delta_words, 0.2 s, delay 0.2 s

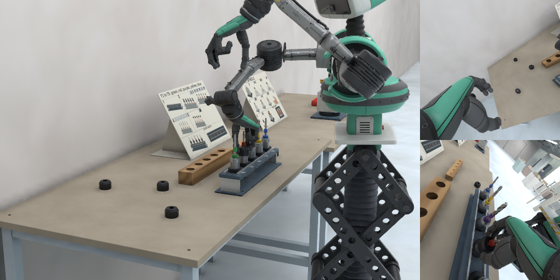R 116 541 2062, -1 100 0, 72 1 69, 38, tips 15 20 125, 24 71 126, 6 74 126, -10 40 66, -21 39 59. L 53 194 1634, 0 100 0, 96 1 -29, 60, tips 15 -9 124, 24 -84 125, 7 -84 125, -10 -41 66, -22 -39 60. Base. Camera 1473, 0 24 97, 100 0 0

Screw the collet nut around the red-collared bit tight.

R right 1 down 1 cw 48 close 18t503526493i498487496m499486496r500500495l500500497 L right 0t500500500i500500500m500500500l500500500
